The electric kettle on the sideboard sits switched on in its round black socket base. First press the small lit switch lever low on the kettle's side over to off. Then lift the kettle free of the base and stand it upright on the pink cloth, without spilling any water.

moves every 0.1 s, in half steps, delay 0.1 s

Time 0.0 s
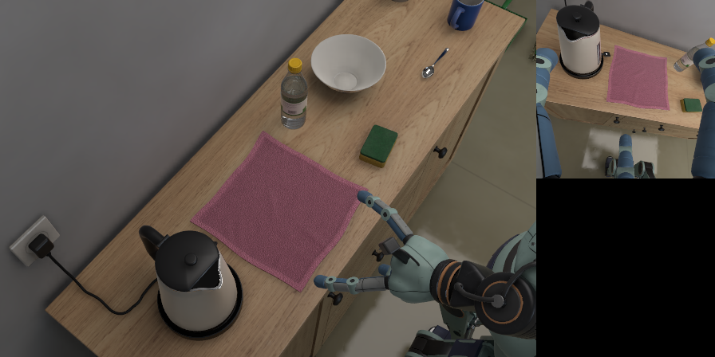C560 R531703339437556554573517567142t500418647i571541647m429541647e622622358

hold
Rt500508503i497498502m503498502
Rt500537510i482492507m517490507
Rt500569507i462482510m536479510
Rt500590489i452476507m546473507
Rt500577476i457478502m542475502
Rt500544479i474486499m526485499
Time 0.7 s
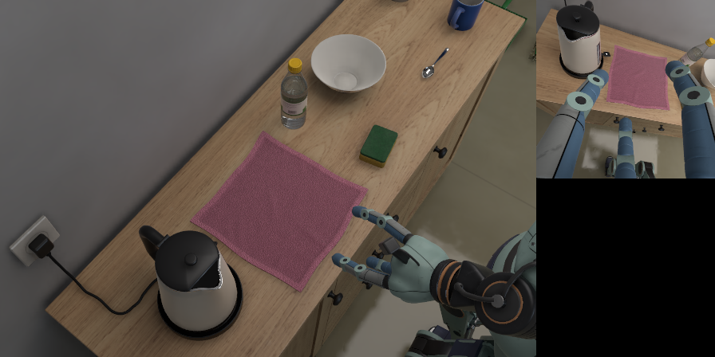C560 R531703339437556554573517567057t500485655i539526657m459523657e622622358

Ri492497499m507496499
Rt500505496i499500499m500500499
Rt500499500i494495492m508495491
Rt500481511i496494474m506497474
Rt500472514i499495459m500500458
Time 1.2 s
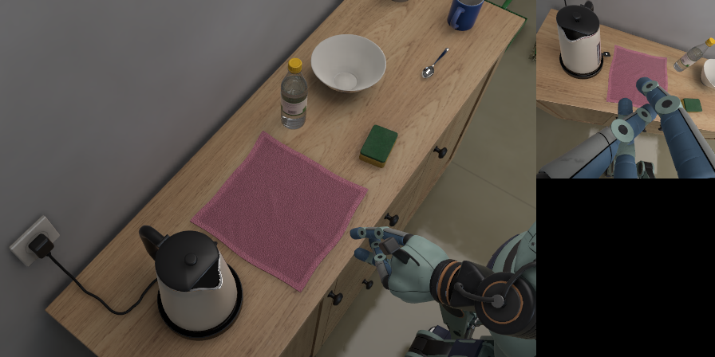C560 R531703339437556554573517567028t500530633i514512654m484509654e622622358

Rt500478509i508501463m493504463
Rt500483508m496505479
Rt500492503i503504492m498503490
Rt500495501i502502497
Rt500496501i501501498
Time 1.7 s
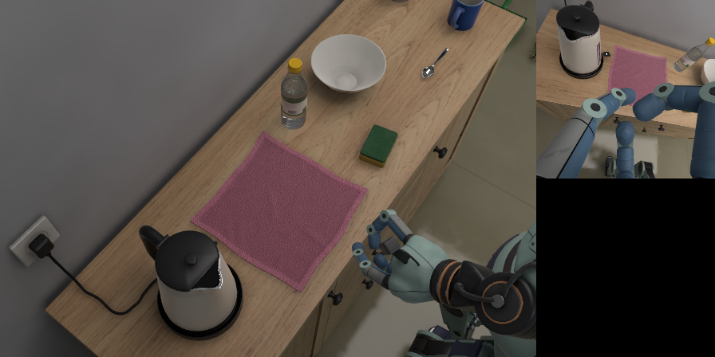C560 R531703339437556554573517567010t500504646i516509610m485509611e622622358

R494502505496502501500m499501499
R484504516489504499500
R473508527482508500500
R466512534474514500500
R464512535470516504500
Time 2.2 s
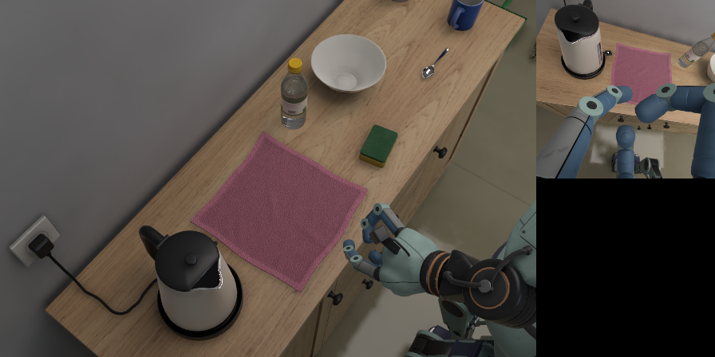C560 R527704342439560552575522562010t500500647i517510609m483510608e622622358

R467512533470518507500
R470512530470518507500
R472512529471518509500
R473512527471520509500
R473512527471522509500
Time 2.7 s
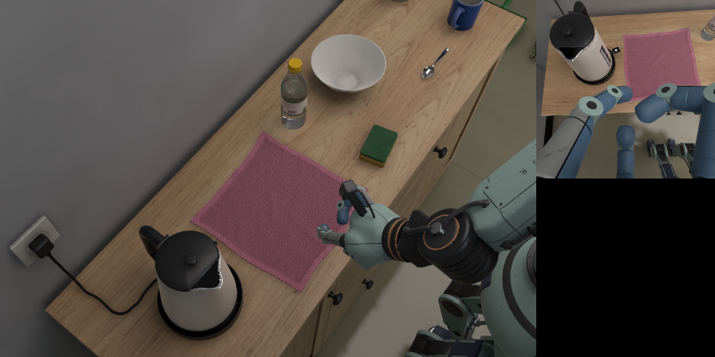C560 R518708351443570543582541540010t500500647i517510609m483510608e622622359

R475514526471522509500
R475516523471520509500
R475516523471522509500
R476516525474522509500
R476518525474522509500
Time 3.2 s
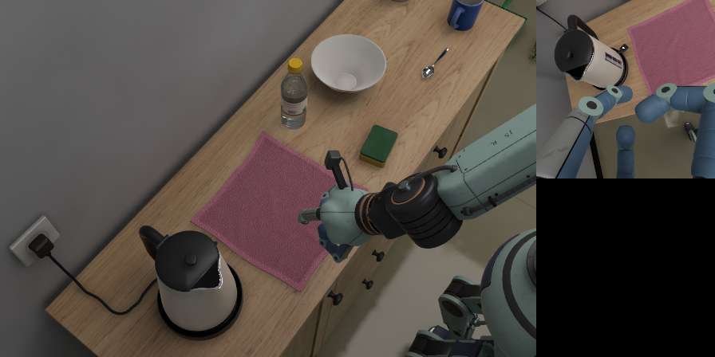C560 R511712358445577534583555509010t500500647i517510609m483510608e619622359

R478518524472522507500
R478520524472524507500
R478520524472524507500
R478520521472522507500
R478520521472522507500
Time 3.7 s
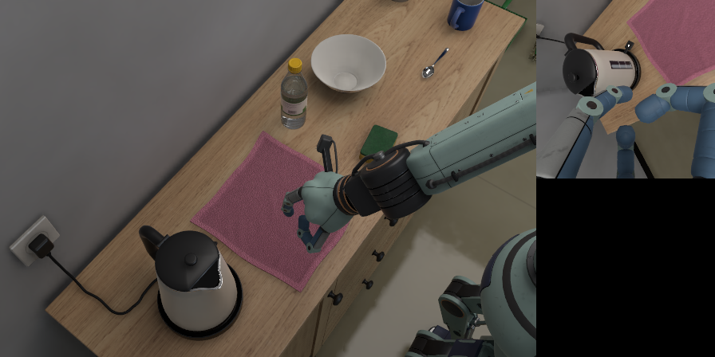C560 R505717364446580525577559476010t500500647i517510609m483510608e614623359

R480522522471524506500
R480524522473524505500
R478522521474524503500
R478524521474524503500
R481526521473524505500
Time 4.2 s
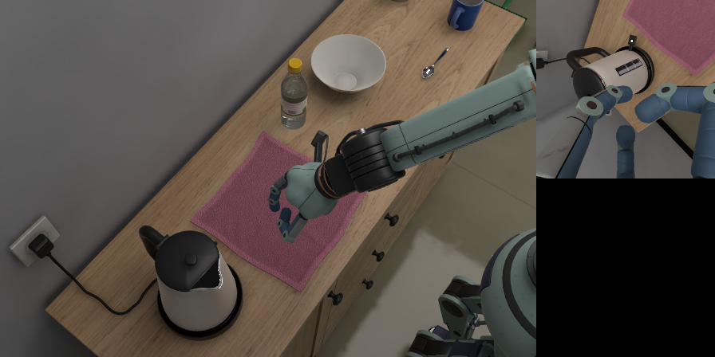C560 R499724370446583515565552445010t500500647i517510609m483510608e607625361

R481526521471524503500
R480524519473524502500
R480528519474524500500
R480528519474524500500
R480528519472524500500
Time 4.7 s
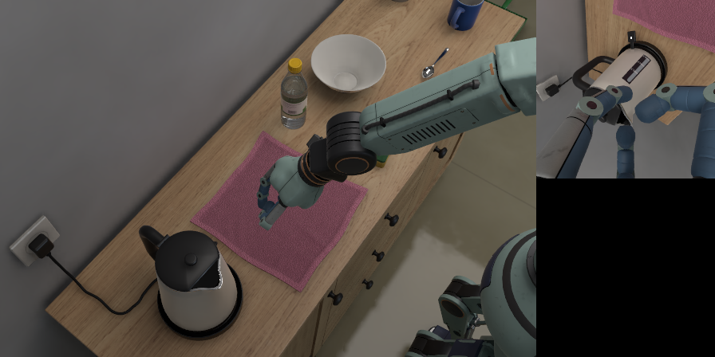C560 R494731375447585506548536420010t500500647i517510609m483510608e598629364

R480528519472524500500
R481530521472526497500
R480530519473524496500
R481530518473524496500
R481530521473524496500
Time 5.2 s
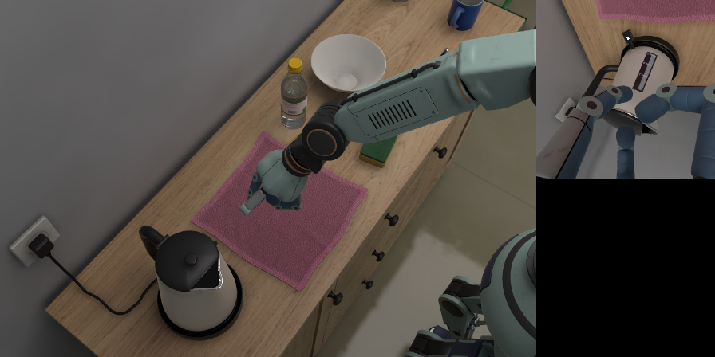C560 R488739381448586496528512405010t500500647i517510609m483510608e589634369

R481530518473524496500
R481532518475524495500
R481532518474522493500
R481530518475522492500
R481530518475522492500
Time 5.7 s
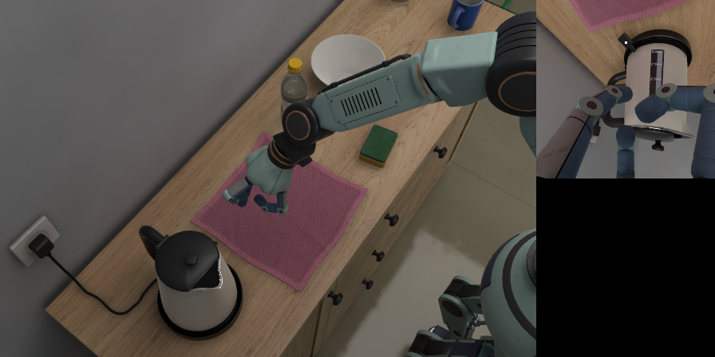C560 R483748386451586485505486401010t500500647i517510609m483510608e580641375

R484530518475522492500
R484532518475522489500
R483530517477522488500
R483530517477520488500
R483530517478520487500
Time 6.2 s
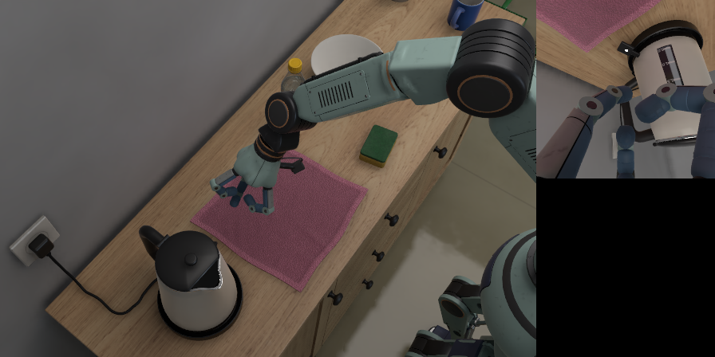C560 R479756391454586475482464408010t500500647i517510609m483510608e572650381

R483530517478520487500
R484528516480520488500
R486528514480518485500
R486528514480518485500
R484528516482518484500
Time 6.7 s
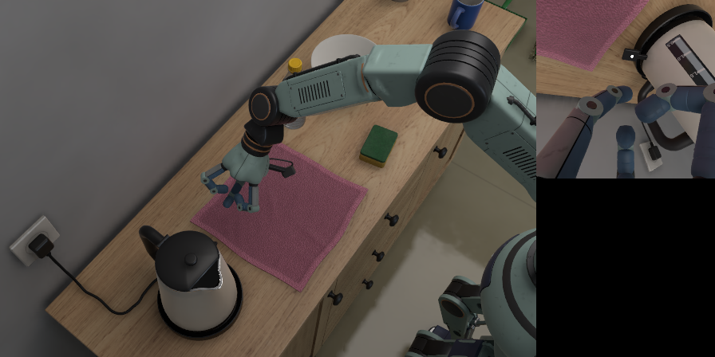C560 R474764395460585466461450423010t500500647i517510609m483510608e565661387

R486524514484516487500
R491520510487512490500
R494512505492508494500
R497504503
hold
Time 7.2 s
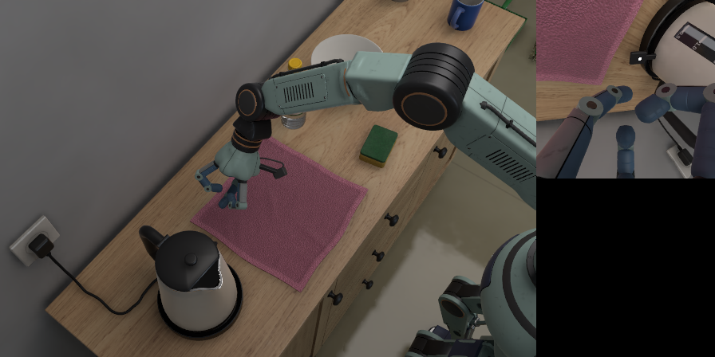C560 R471770398465584459446446436010t500500647i517510609m483510608e560671391

hold
R493518495
R487540487500502500500
R481560480
R477570475
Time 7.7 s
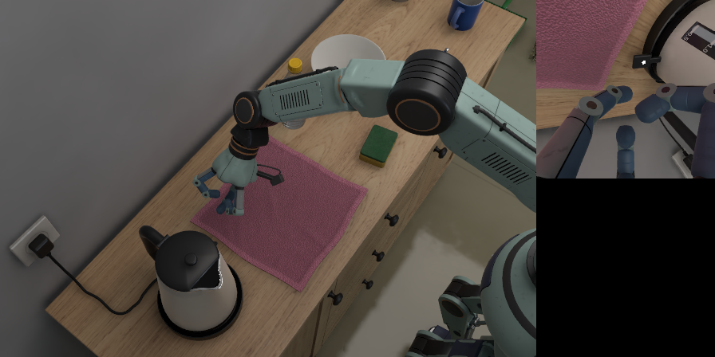C560 R469776396465584459445446437010t500500647i517510609m483510608e558674391

R477574472
R480568473500502500500
R484546469
R489524465
R493510470
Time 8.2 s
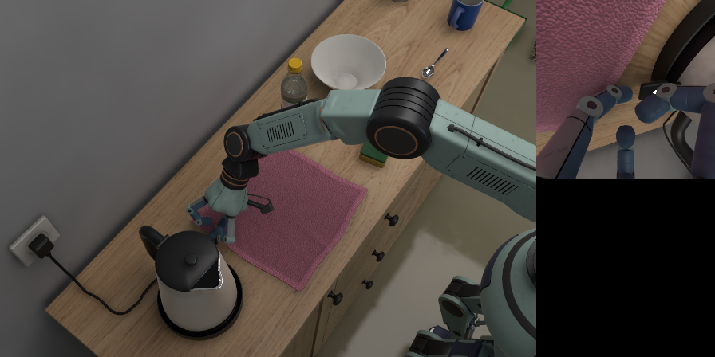C560 R464792388464584459444446437010t500500647i517510609m483510608e552687389

R497506474
R498496486
R500486497
R501482504
R502482506t500503499
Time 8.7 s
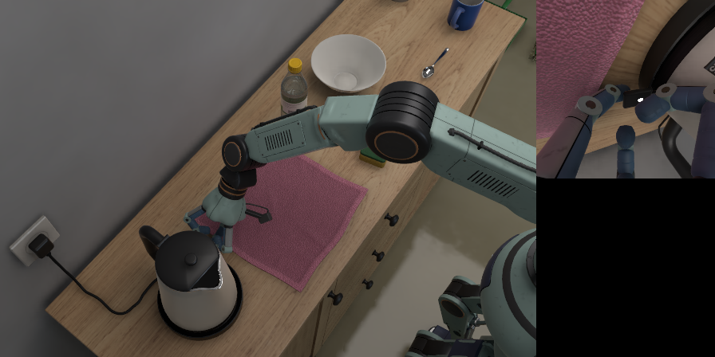C560 R463792384464584459444446437012t500497648i517510609m483510608e551686386

R501488504t500503498
Rt500501499
hold
hold
R505500522
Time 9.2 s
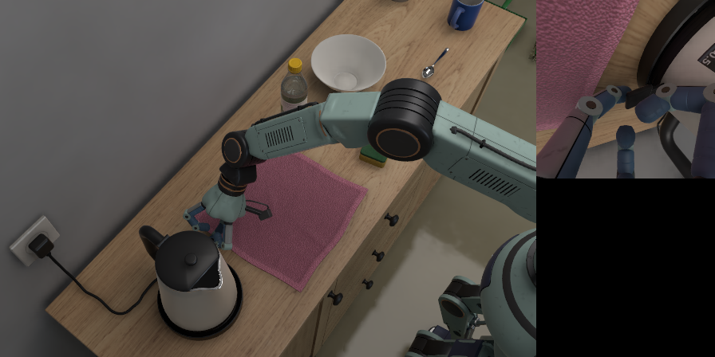C560 R463790384464584459444446437010t500500647i517510609m483510608e551685386

R508498540497502500500
R509484539489508496500
R509468529480514491500
R509460521475518489500
R510462518474518488500
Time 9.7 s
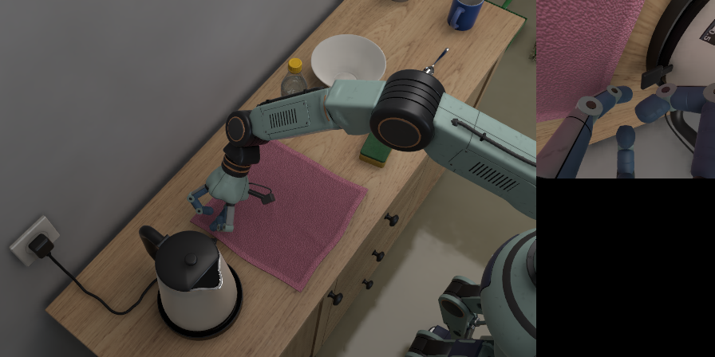C560 R466785392464581453438442447010t500500646i517510609m483510608e553686391

R508460516474518488500
R508462516477518488500
R507468512480514491500
R506478508484510493500
R502490506492506496500
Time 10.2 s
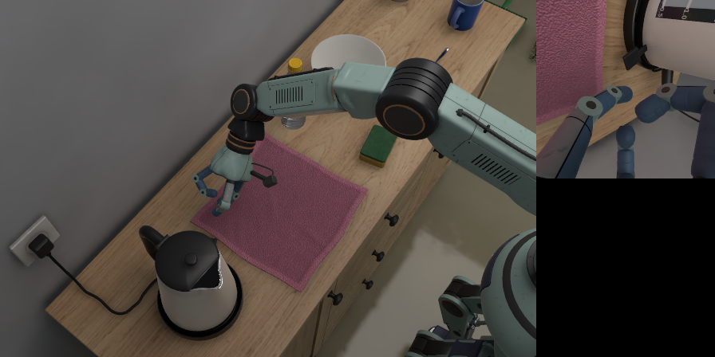C560 R468775396464573443425440471010t500500646i517510609m483510608e556685396

hold
hold
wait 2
Rt500496502i501500504m499500504
Rt500476508i508505521m492505521
Rt500452509i529517537m471517537
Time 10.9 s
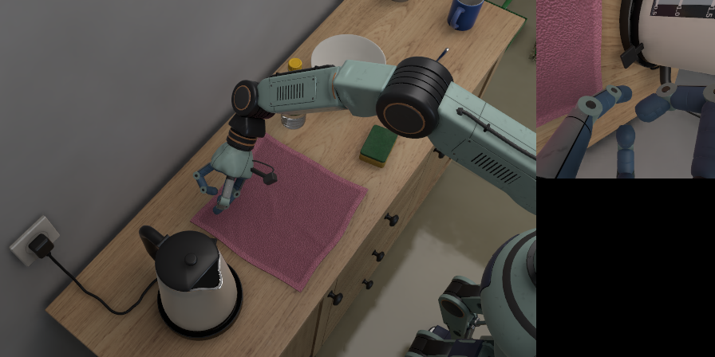C560 R468774397464573442424441473012t500497648i517510611m483510611e557685397

Rt500434501i543525533m457525533
Rt500444493i545526516m455526516
Rt500465491
hold
hold
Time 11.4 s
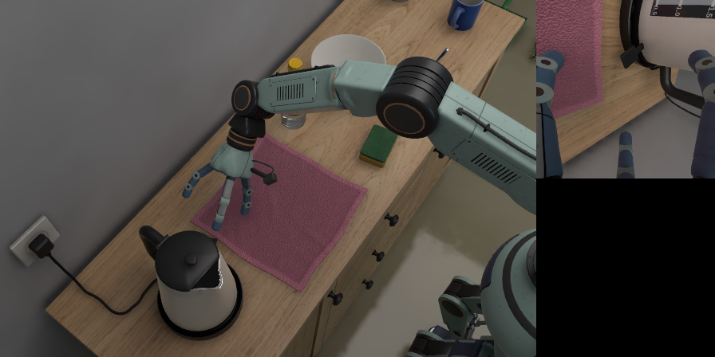C560 R468774397464573442424441473142t500421648i569540648m431540647e557685397

Rt500498499
R499498498496502498500t500512500i490494500m510494500
R495496497491508495500
R489494496484512493500t500511499i492495499m509495499
R483490496478516489500t500506499i492496499m509495499
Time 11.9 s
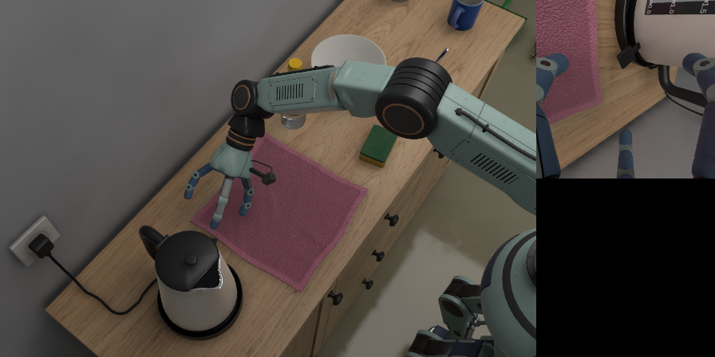C560 R467774396463571439422441479125t500430647i561535648m439535647e557686397

R482490497474520488500t500505500i491495500m509494500
R481490495471522487500t500505500i491495500m510494500
R482488494471522487500t500506500i490494500m511494500
R482488494471522487500t500507500i491495500m510494500
R481488495470522486500t500508500i490494500m510494500
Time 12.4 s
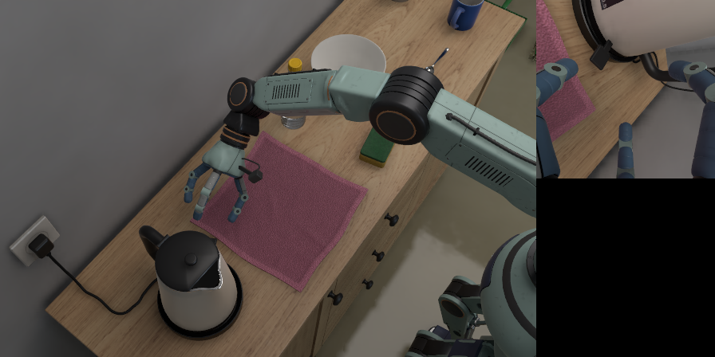C560 R462770394458559431414450509098t500439647i548528647m453527647e555693399

R482490494470522486500t500508500i490494500m510494500
R481488493471522487500t500508500i490494500m504498500
R481488493470522489500t500508500i496497500m504498500
R482488494470522489500t500509500i497498500m503498500
R482488494471522487500t500503500i495497499m505497499
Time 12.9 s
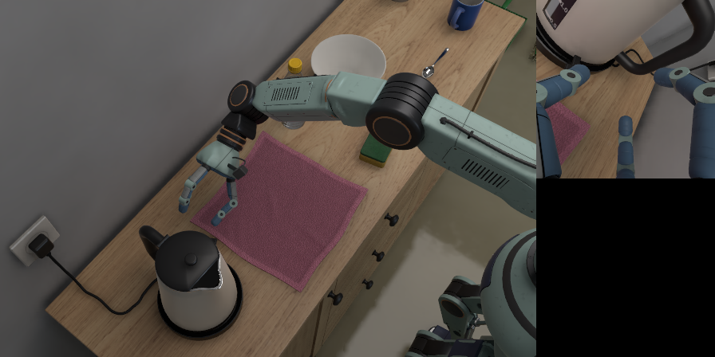C560 R457767392450544426414468539073t500451647i536521647m463521647e555698400

R482490494471520487500t500514497i479488493m520488494
R481490493471522487500t500505500i499500500m501500500
R481488493471522487500t500504500i499500500m501500500
R482486491470522486500t500498501i510506502m491506502
R484490493470522486500i506503501m494503501
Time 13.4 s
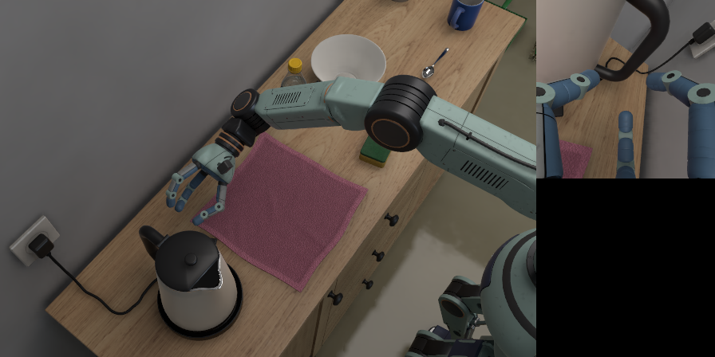C560 R451763391439530427422492562056t500461646i529517646m471517645e554699400

R481488493471522487500
R481488493473522486500
R482488491473520486500
R486490493477518491500
R489492496481514493500
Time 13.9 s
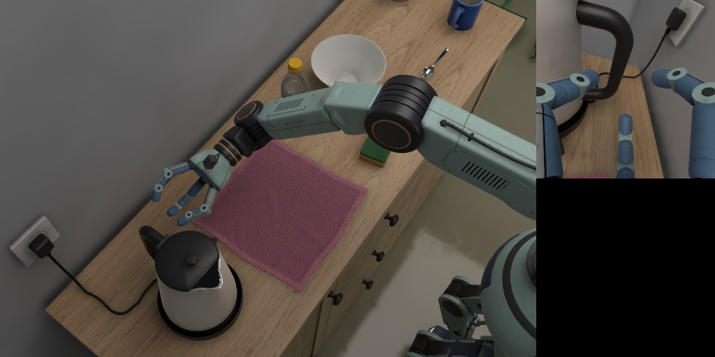C560 R446760389429520433436520574064t500460646i534519647m465520646e553696398

R492496496488510495500
R496498498
hold
hold
hold
R486504486
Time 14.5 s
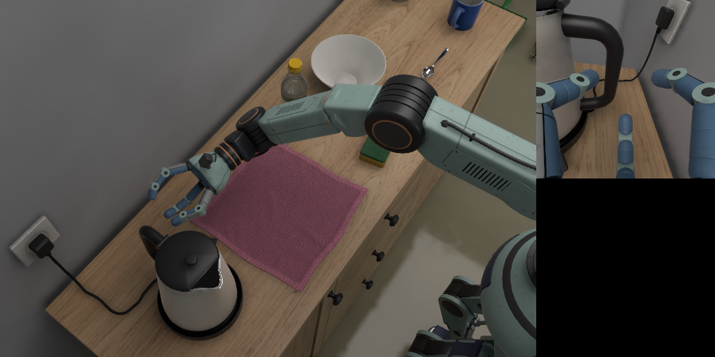C560 R445758388425517436441527576064t500460646i534519647m465520646e553695396

R470506473
R461510465500498500500
R459510464t500501500i499500500m501500500
R459510464
R462508464500500500500t500504500i496498500m504498500
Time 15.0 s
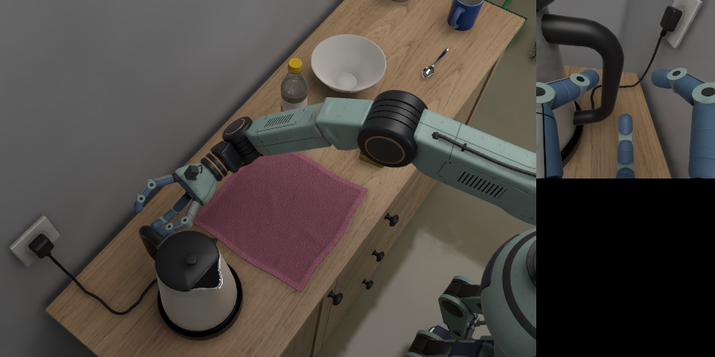C560 R437760381426518435440527575063t500460646i534520647m465520646e550702392

R469508472t500508498i489494497m511494497
R477506482t500519494i477486491m523486491
R483504486t500528489i466480482m534480482
R484502487t500528488i470483481m530483482
R485502489t500518492i483490490m517491490
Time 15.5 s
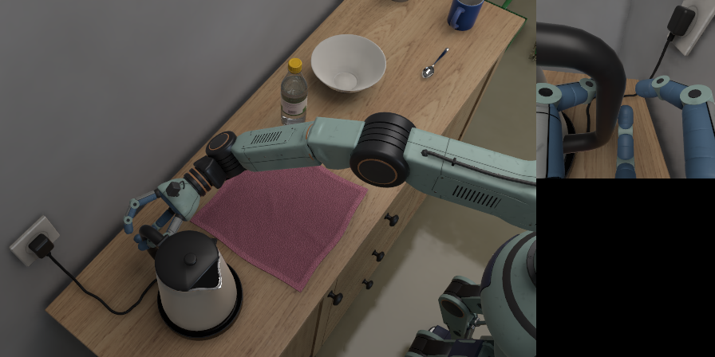C560 R429762374426518435440527575018t500477642i512507639m488507638e547710388

R485504489t500506498i492498497m507496497
R485504489t500505498i490498496m509495496
R486502486t500517493i480492489m520490488
R486504486t500520492i478491487m522489486
R488502489t500491508i511510511m488508511
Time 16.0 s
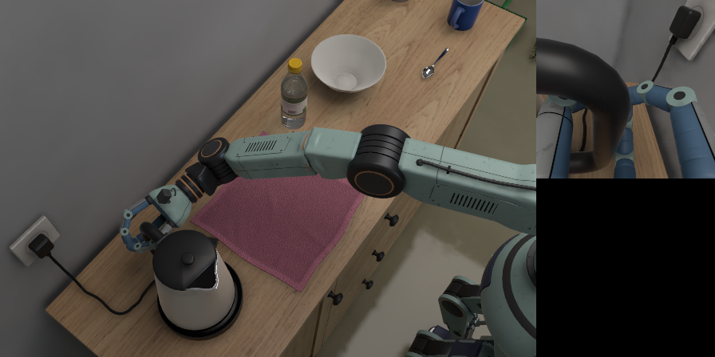C560 R425763371426518435440527575000t500490639i505500636m495501636e546715385

hold
Rm487508507
R500500500
Rm498502500
Rm501500500
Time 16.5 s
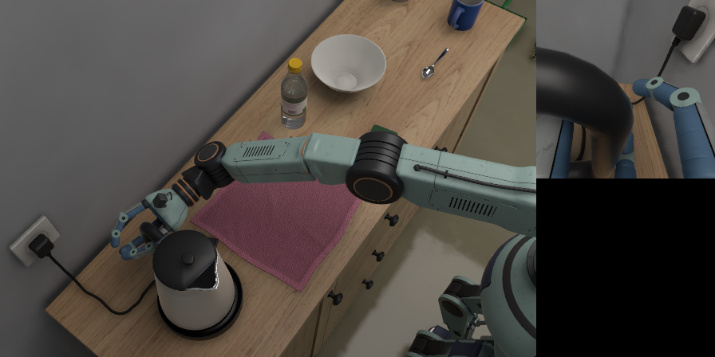C560 R424763369426518435440527575022t500481647i516509647m483510647e546718384

R501500504500504500500
R502498514500512500500
R501500517493514495500
R498502510484510487500
R497502505476508481500
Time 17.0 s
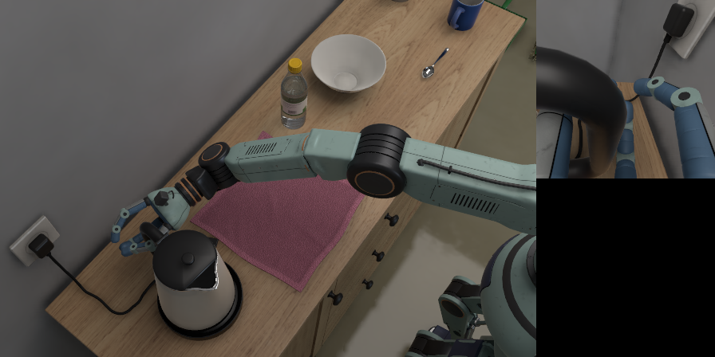C560 R424763371422517440446529579022t500481647i516509647m484510647e546712385

R498498501475506479500
R500490500479504484500
R503482497485504489500
R505466496491502492500
R503450497m498496500
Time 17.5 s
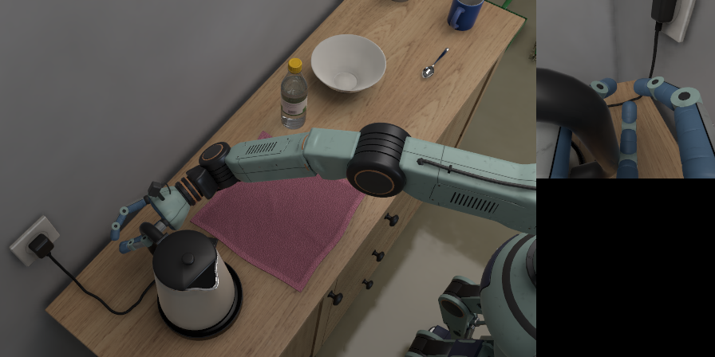C560 R423763372421517441455551574023t500480647i516509647m487515647e546711385

R503446500495500494500t500502499m493491500
R503444500m491490500
R504452499m490489500
R504464499m489489501
R504478499m489490501
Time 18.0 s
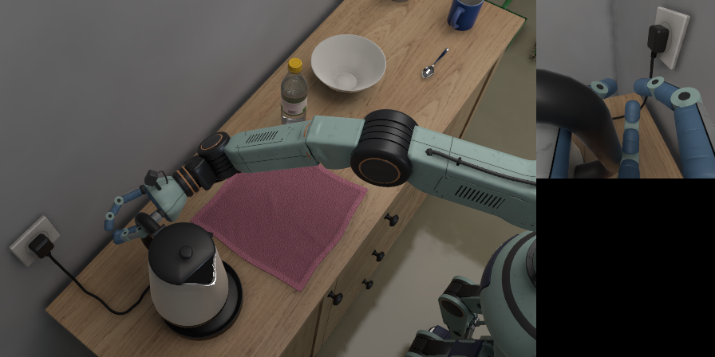C560 R423751372421515441455550574022t500481646i516509647m489515645e547701384

Rm489490501
Rm490491501
Rm490491501
Rm490490500
Rt500502500m490489500
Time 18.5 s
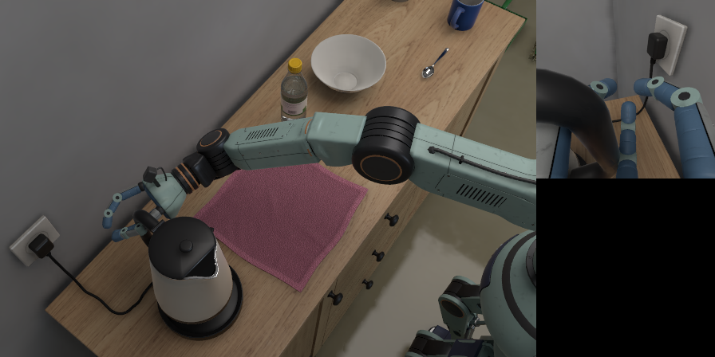C560 R423749372421515441454550574022t500481646i516509647m485513646e547700384

Rm490489500
Rm491489500
Rt500502500
hold
hold
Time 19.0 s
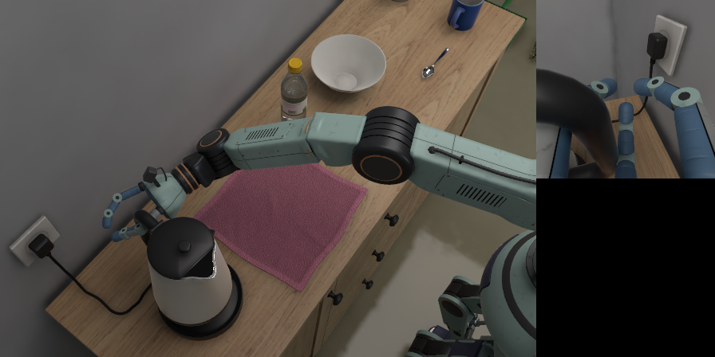C560 R423749372421515441454550574023t500480647i516509647m482511647e547700384

Rm493489500
Rm494488499
R508494504
R519494513495504488500
R530496527495510488500m495488499
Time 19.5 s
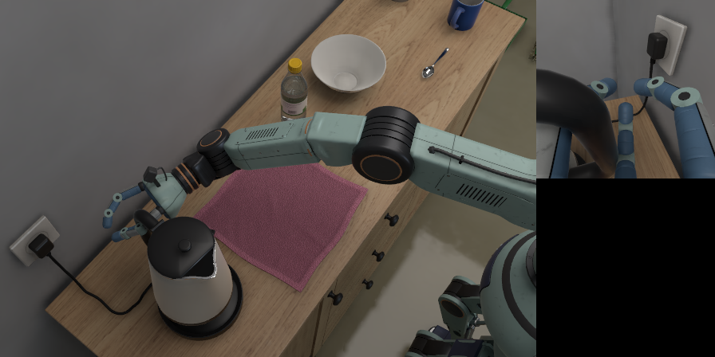C560 R423749372421515441454550574024t500480647i516509647m482510647e547700384

R546498543493512488500t500503499
R556498555493516488500m496488498
R562498565494518489500
R569500570494520489500t500503499m496488498
R570500572491520489500m496488499
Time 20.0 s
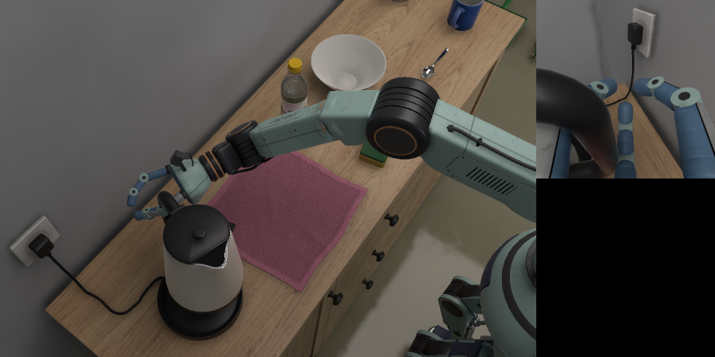C560 R435749385413515453465549580023t500481647i516509647m483510647e553686389

R570500572491520489500
R569500570491520489500
R567500571491522489500
R567500571491522489500t500503500
R567502571491520489500
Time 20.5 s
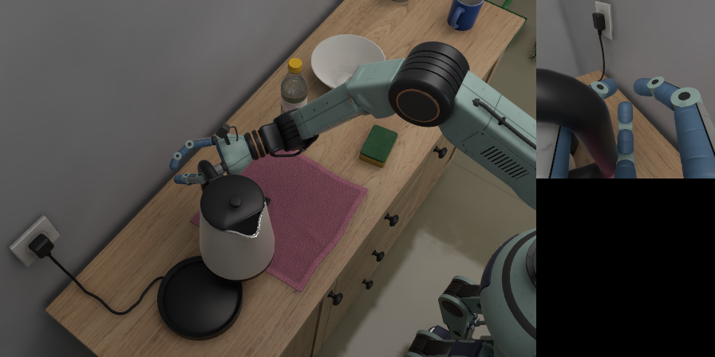C560 R453750406405514471482550585022t500481646i516509647m483509647e561674396

R567502571491520492500
R567500571491522492500
R567500571490522491500m496488498
R567500571488522492500
R565504568489520493500
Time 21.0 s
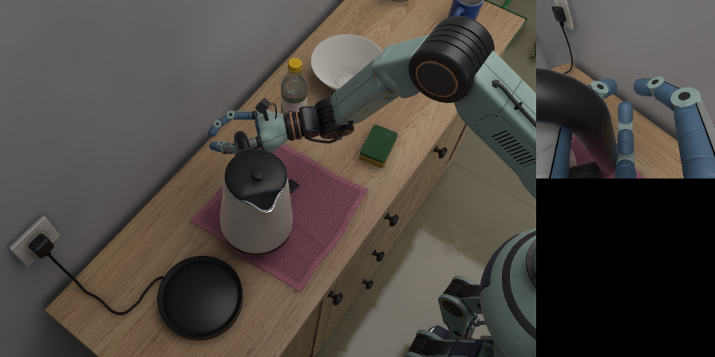C560 R471752427401515491500549587022t500481647i516509647m483510647e570669403

R557512562489518493500
R539530543489514493500m496489499
R521544519488508495500t500504499
R508546506
R503536500489500493500
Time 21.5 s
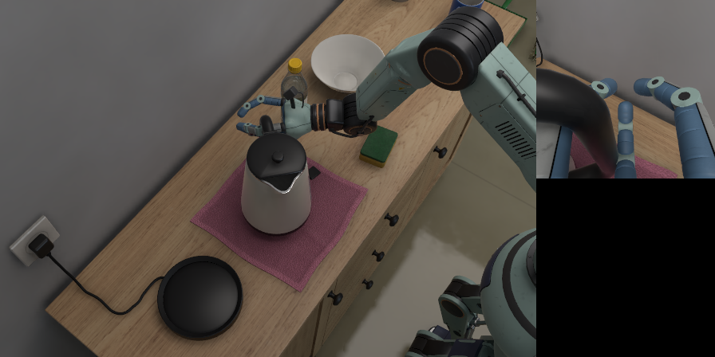C560 R484759441401514505512550586022t500481647i516509647m484510646e573672410

R502524499492500494500
R501514502498498494500t500498499i505503500m491491500
R501510502508496494500t500497499m490492500
R503510500518496493500t500493499i506503500m489496500
R503508495526494494500t500480499i514508500m480506499
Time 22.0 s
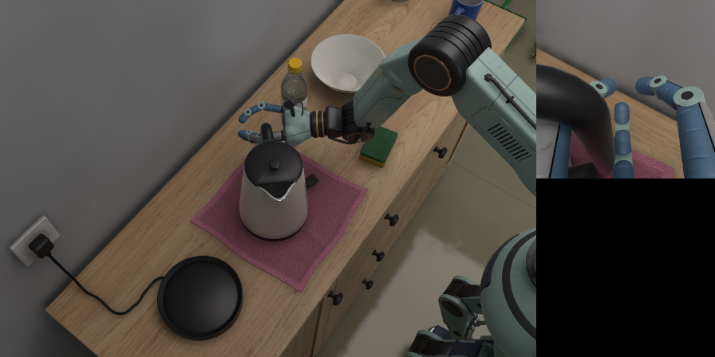C560 R484766442401515505511543589028t500479646i519511647m478505646e571677412

R502504493527494495500t500482501i514508500m479511499
Rm487512499
R500502500503500497500m500509501
Rm506507501
R500500500500500500500m506504501
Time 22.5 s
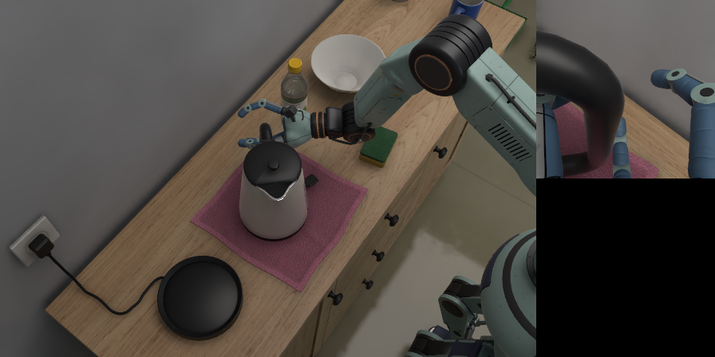C560 R484767441402517505510527596066t500460647i534520647m459516646e571677412

R504498499
R519496497m502501500
R534494497t500499500i501501500m500501500
R543492498
R548488499t500496500i503502500m497502500
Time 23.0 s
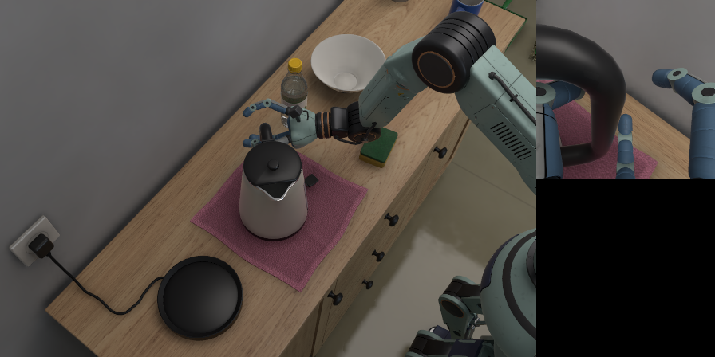C560 R488766441402517505510527596065t500460647i535520647m465520647e573675413

R557486497
R570480496t500493500i507504500m494504500
R578466497t500494500m494504500
R586454496t500493500i506503500m494504500
R587448495t500492500i507504500m493504500
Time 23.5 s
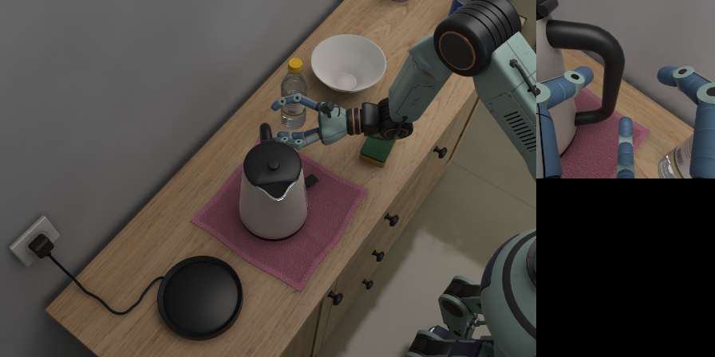C560 R505761440402517505510527596078t500453647i541524647m459523647e582667415

R586446496t500493500i507504500m494503500
R583446496t500491500i509505500m492505500
R573452497t500493500m493504500
R558462498t500494500i506503500m494504500
R538476499
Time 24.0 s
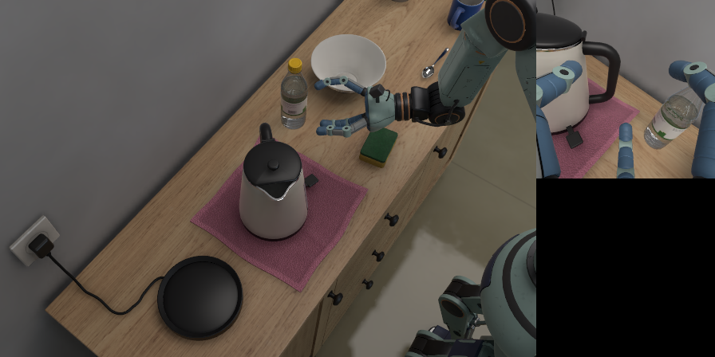C560 R528747439402517506510527596102t500441647i551530647m449529647e597652413

R518488500t500498500
hold
R500500500
hold
hold
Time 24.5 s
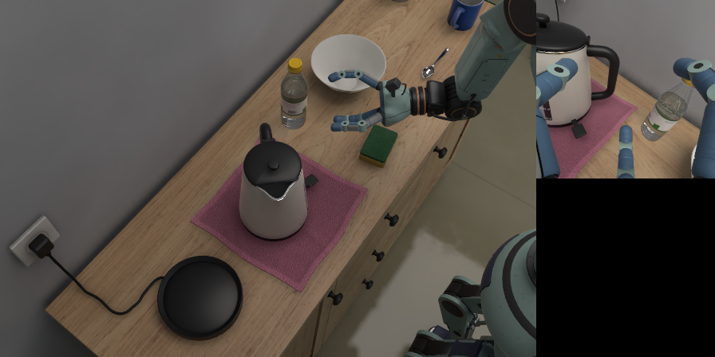C560 R534744439402517505510527596109t500437647i554531647m446532647e601649412

hold
hold
hold
hold
hold
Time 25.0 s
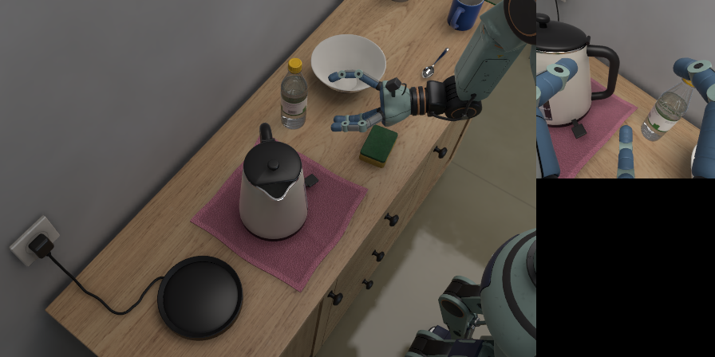C560 R534744439402517505510527596109t500437647i554531647m446532647e601649412

done
